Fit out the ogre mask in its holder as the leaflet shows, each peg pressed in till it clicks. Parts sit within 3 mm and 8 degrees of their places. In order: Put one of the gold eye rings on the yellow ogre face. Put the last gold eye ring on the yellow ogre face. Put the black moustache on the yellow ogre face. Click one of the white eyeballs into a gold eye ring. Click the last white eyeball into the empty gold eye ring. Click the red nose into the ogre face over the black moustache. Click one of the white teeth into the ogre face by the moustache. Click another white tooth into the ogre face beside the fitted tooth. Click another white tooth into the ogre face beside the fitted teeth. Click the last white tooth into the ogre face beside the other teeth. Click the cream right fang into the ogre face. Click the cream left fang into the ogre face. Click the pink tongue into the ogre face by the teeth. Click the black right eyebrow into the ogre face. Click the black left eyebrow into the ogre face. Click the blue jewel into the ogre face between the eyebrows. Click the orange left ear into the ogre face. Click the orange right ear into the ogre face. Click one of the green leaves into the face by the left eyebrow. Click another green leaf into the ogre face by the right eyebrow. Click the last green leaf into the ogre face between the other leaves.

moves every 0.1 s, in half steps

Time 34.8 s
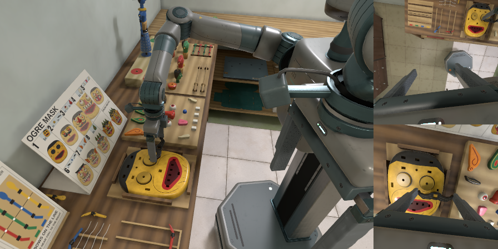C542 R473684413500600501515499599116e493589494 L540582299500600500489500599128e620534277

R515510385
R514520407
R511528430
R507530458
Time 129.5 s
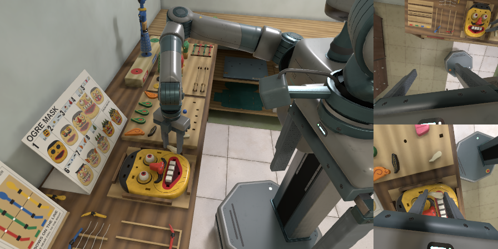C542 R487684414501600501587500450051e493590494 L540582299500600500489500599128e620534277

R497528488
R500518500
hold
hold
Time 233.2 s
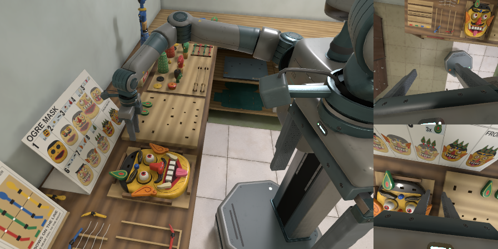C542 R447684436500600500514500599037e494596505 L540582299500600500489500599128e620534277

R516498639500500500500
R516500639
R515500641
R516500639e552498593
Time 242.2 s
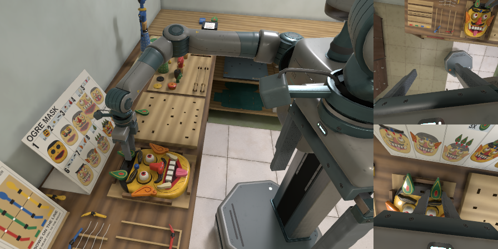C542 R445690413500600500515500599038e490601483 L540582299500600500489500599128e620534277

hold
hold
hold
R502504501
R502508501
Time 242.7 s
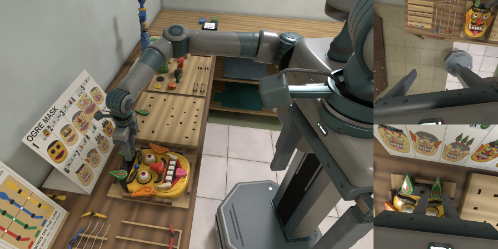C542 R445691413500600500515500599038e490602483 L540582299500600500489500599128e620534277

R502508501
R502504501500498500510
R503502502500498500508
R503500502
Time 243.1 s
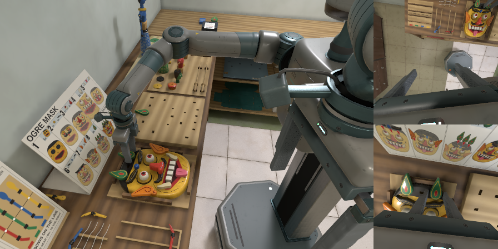C542 R445692413500600500514500599048e490603482 L540582299500600500489500599128e620534277

hold
R502496501
R502488501
R502480501
R502478501
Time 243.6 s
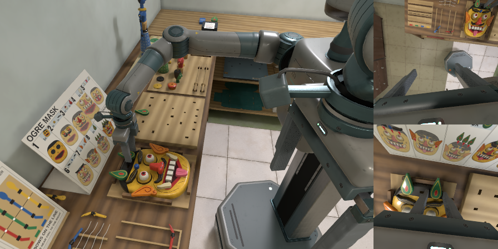C542 R445691413500600500514500599046e490602482 L540582299500600500489500599128e620534277

R503482502
R506490502
R509496502
R509498502
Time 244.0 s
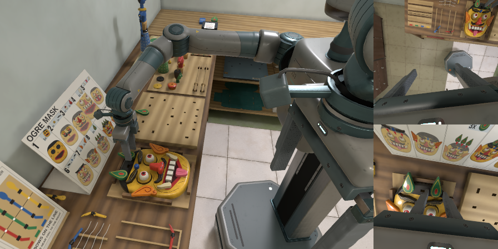C542 R446689412500600500514500599046e490601483 L540582299500600500489500599128e620534277

hold
hold
R503498502500500500460
hold
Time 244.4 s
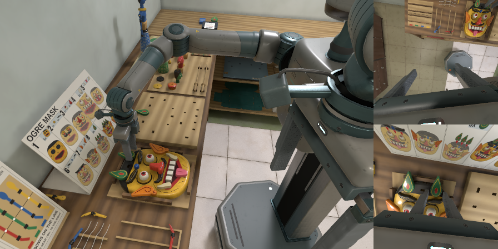C542 R447689412500600500514500599035e490601483 L540582299500600500489500599128e620534277

hold
hold
R502500501
R502504501
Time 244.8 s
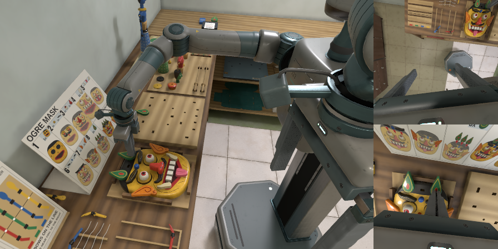C542 R447689413500600500514500599003e490601483 L540582299500600500489500599128e620534277

R502512501
R505526504
R505536506
R507538508
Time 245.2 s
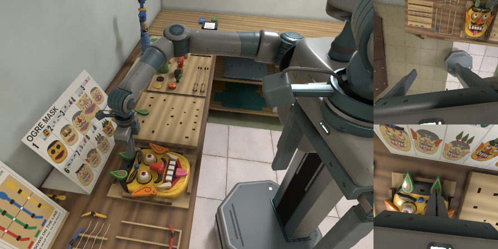C542 R447690412499600499514501599003e490602483 L541582299500600500489500599128e620534277

hold
hold
hold
hold
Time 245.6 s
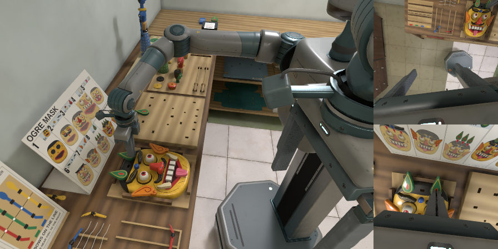C542 R447690412499600499514501599003e490602483 L541582299500600500489500599128e620534277

R504506511501516498500
R504476518501530498500
R503456538501542498500
R502442560500544500519e510458553
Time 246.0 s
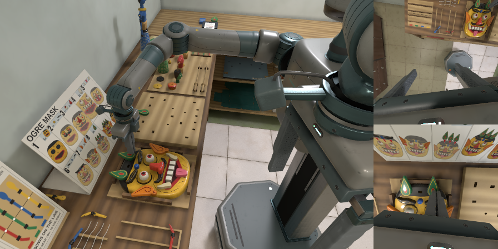C542 R446686416500600500531500595003e491600485 L539582299500600500489500599128e620534277

R504448586499546502500e514460574
R505464605499544502535e518466585
R503480616500544500500e523480594
R503492624501544498521
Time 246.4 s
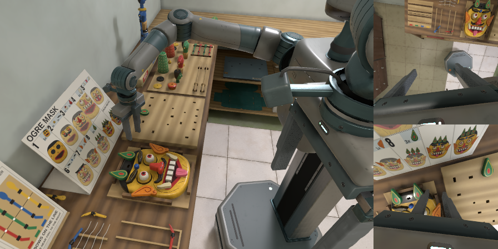C542 R447680434499600500555501584057e494593500 L540582300500600500489500599128e620534277

R502498625501546498500
R503498624500544500519
R503498624500544500500
R504500625500544500500
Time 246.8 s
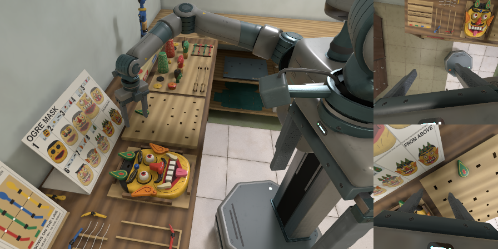C542 R446680455499600500575501566083e499593517 L540582300500600500489500599128e620534277

R503508624501544498500e540504579
R504514622500544500500e539504573
R502524615500544500500e535510563
R502532605500544500500e533518556
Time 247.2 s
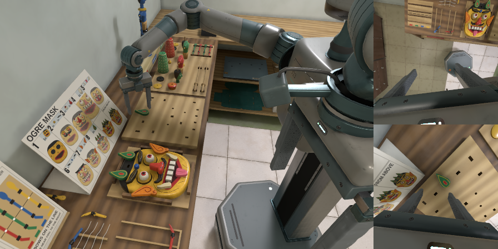C542 R446683476500600500590501544083e506593531 L540582300500600500489500599128e620534277

R502540585500544500500e522520537
R502542562500546500500e513520523
R502536537500546500500e504516508
R502526517500542500500e499516502
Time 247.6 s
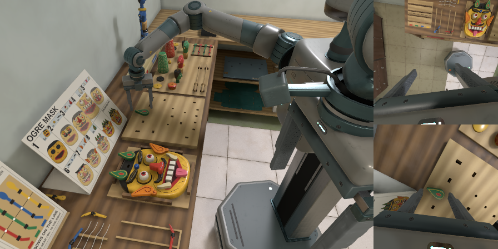C542 R446690486500600500598500517083e510596537 L540582300500600500489500599128e620534277

R502514507500528500500
hold
hold
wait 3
R501498498
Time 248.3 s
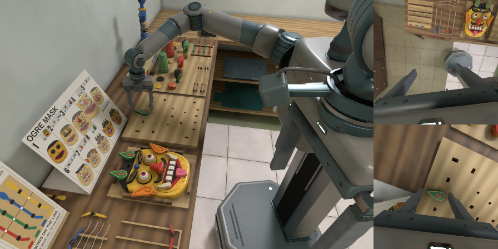C542 R446692486500600500600500509083e510598537 L540582300500600500489500599128e620534277

hold
hold
R501498498
hold
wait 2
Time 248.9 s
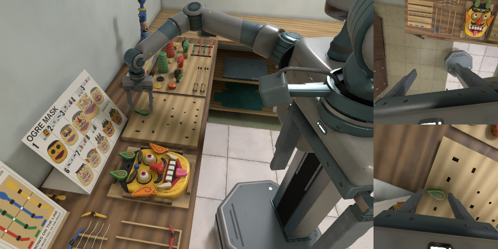C542 R446692486500600500600500509083e509598537 L540582300500600500489500599128e620534277

R503508500
R503518500500502500492
R503522500
R502518501
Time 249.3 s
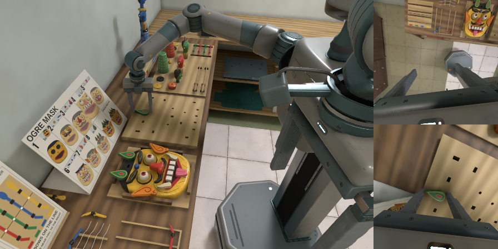C542 R446695486500600500600500508075e509599537 L540582300500600500489500599128e620534277

hold
R502502501
hold
R503500500500500500495
hold
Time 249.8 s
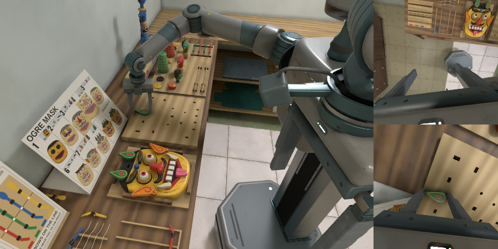C542 R446695486500600500600500508070e509600537 L540582300500600500489500599128e620534277

hold
hold
R502500501500500500490
R502500501500500500490
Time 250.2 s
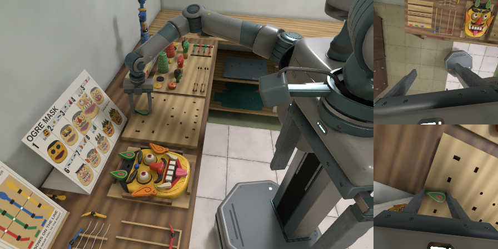C542 R446696486500600500600500508069e509600536 L540582300500600500489500599128e620534277

R502500501500500500490
R502500501500500500490
R502500501500500500490
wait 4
R502488501
R501476498
R500456487
R498442473
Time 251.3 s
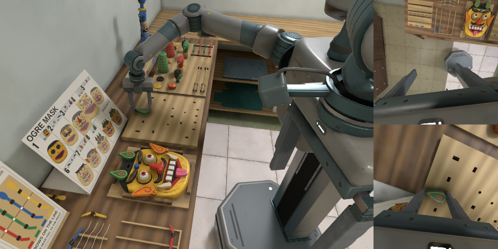C542 R446692485500600500600500508069e509598537 L540582300500600500489500599128e620534277

R496436444
R495440415
R492452390e458470424
R490466379
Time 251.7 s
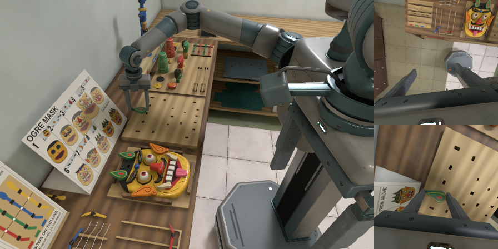C542 R445682473500600500600500508069e505593529 L540582300500600500489500599128e620534277

R489480370
R489488370
R490496369
R490498369
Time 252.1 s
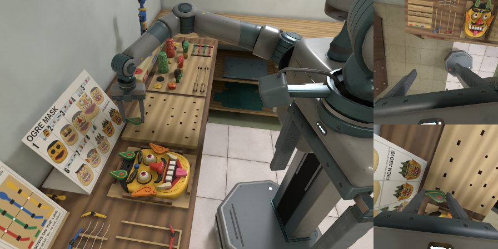C542 R443680450501600500600499508069e497592512 L540582300500600500489500599128e620534277

R490498369
R489498367
R489498370e475510379
R489500370e480510373
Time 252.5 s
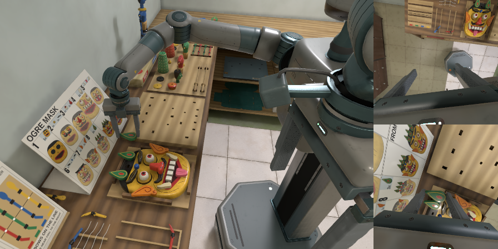C542 R441680427501600500600499508069e492593492 L540582299500600500489500599128e620534277

R490504376
R490514386
R493526411
R497536439
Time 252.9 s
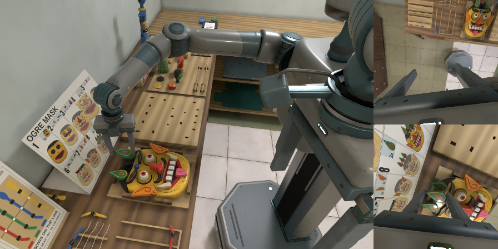C542 R439682406501600500600499508069e490597472 L540582299500600500489500599128e620534277

R499536469
R501530488
hold
hold
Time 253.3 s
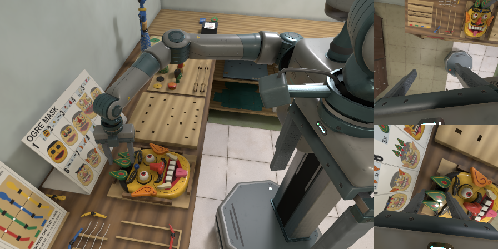C542 R439688402500600500600500508069e490601468 L540582300500600500489500599128e620534277

hold
hold
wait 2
R501498506
hold
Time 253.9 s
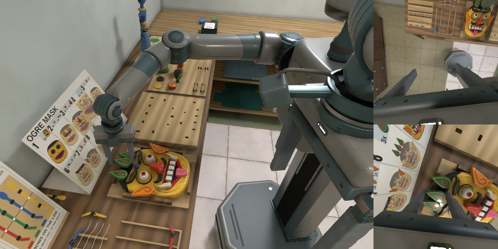C542 R439688402500600500600500508069e490601468 L540582299500600500489500599128e620534277

hold
R503498502
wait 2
R502502501500498500500
R502506501
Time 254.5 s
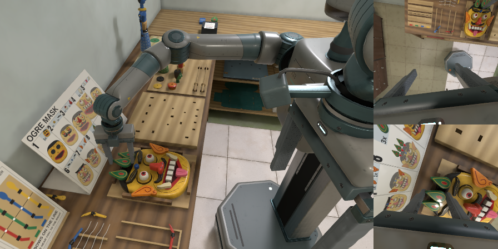C542 R439688403500600500600500508069e490601468 L540582299500600500489500599128e620534277

R502510501
R502510501
hold
hold
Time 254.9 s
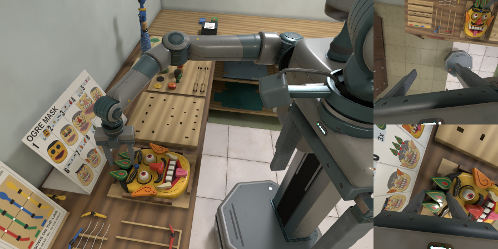C542 R439690402500600500600500509069e490602468 L540582299500600500489500599128e620534277

hold
R503502502
R503506502
R502508504
R503506502500500500510
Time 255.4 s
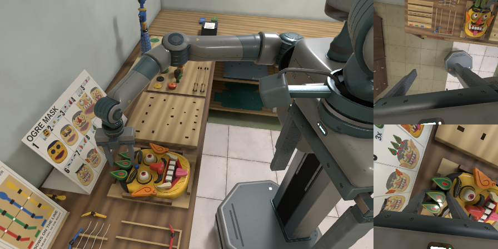C542 R439692402500600500600500509071e490603468 L540582299500600500489500599128e620534277

R502502501502500501504
R507500501
R507490501
R503480502
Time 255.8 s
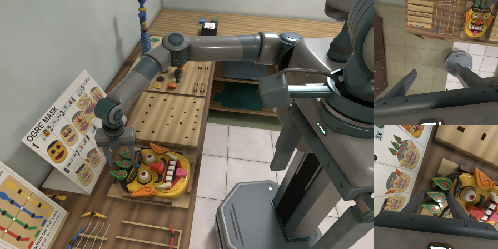C542 R439691403500600501600500509073e490603467 L540582299500600500489500599128e620534277

R503476502
R507480501
R524488496498500499500
R541496489
